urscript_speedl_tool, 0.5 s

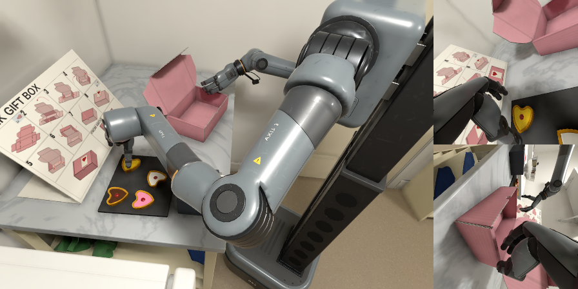R 5 557 885, -69 61 40, -50 0 -87, 23, tips 17 27 123, 25 66 124, 6 67 124, -14 68 121. L -253 568 508, -12 99 -6, 44 0 -90, 84, tips 16 4 124, 28 -97 125, 6 -97 125, -17 -97 121. Base. Camera 646, 4 71 70, 100 -6 0

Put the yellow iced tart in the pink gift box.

speedl(in_tool([-0.054, -0.016, -0.077, -0.13, 0.06, -0.12]), a=5) # right
rq_move(153) # right
set_thumb([0.000, -0.011, 0.001]) # right
set_index([0.001, 0.013, 0.000]) # right
set_middle([0.000, 0.012, 0.001]) # right
set_ring([0.001, 0.010, 0.000]) # right
speedl(in_tool([0.000, 0.000, 0.000, 0.00, 0.00, 0.00]), a=5) # left
rq_move(33) # left
set_thumb([0.000, 0.000, 0.000]) # left
set_index([0.000, 0.000, 0.000]) # left
set_middle([0.000, 0.000, 0.000]) # left
set_ring([0.000, 0.000, 0.000]) # left
set_base([0.000, 0.000, 0.000])
